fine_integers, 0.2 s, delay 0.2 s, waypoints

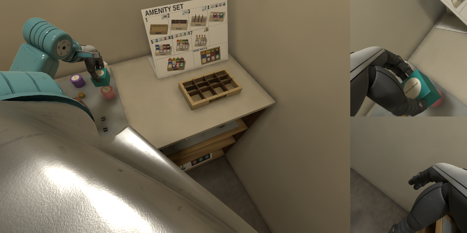R 138 -321 682, 0 0 -100, 88 -48 0, 96, tips 15 -12 123, 21 106 124, 4 106 125. L 248 546 1022, 0 0 -100, -67 -74 0, 48, tips 16 -14 124, 24 -77 125, 6 -77 125. Base. Head 40 58. Camera 98 44 1419, 40 34 -85, 65 -76 0
13795,-32069,68158,-27009,-16038,78,9600,1504,-1204,12307,2121,10565,12424,405,10633,12532,24780,54632,102170,-29283,11319,69,4776,1631,-1443,12434,2367,-7724,12535,641,-7714,12501,0,0,0,7016,10159

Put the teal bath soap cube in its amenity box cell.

13809,-32070,68154,-26972,-16167,93,9600,1500,-1198,12309,2123,10560,12426,403,10630,12534,28930,50808,101570,-28301,13580,66,3278,1773,-3353,12127,2285,-6770,12411,612,-6839,12300,1,-9,3,6994,10155
